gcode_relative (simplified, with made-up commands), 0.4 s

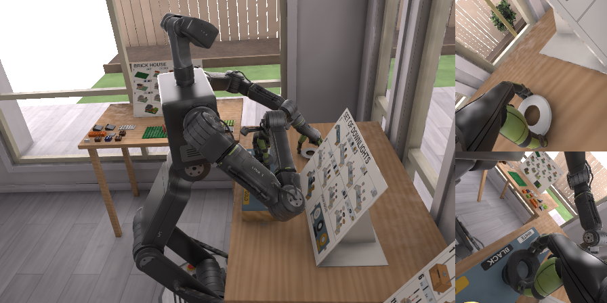R 265 -10 969, 1 -1 -100, -8 100 -1, 58, tips 15 10 124, 23 85 126, 6 82 124, -10 40 64, -21 39 58. L 527 143 837, 0 1 -100, -84 55 1, 83, tips 16 1 125, 24 -96 125, 7 -98 125, -10 -40 59, -21 -40 53. Base. Camera -52 -1200 1752, 13 84 -52, 98 -21 -8

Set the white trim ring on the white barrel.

T1 G91 G1 X0.0 Y0.0 Z0.0 A0.0 B0.0 C0.0 S43.2
T1 M100 (thumb) -1.0 -7.1 0.2
T1 M100 (index) 0.3 2.8 -0.1
T1 M100 (ring) 0.1 1.0 -3.6
T1 M100 (little) -0.4 1.8 -3.6
T2 G91 G1 X1.3 Y-0.9 Z-0.5 A0.0 B0.0 C0.0 S67.7
T2 M100 (thumb) -0.9 0.0 -0.1
T2 M100 (ring) -0.9 -1.4 -1.6
T2 M100 (little) -0.2 -0.5 -0.9
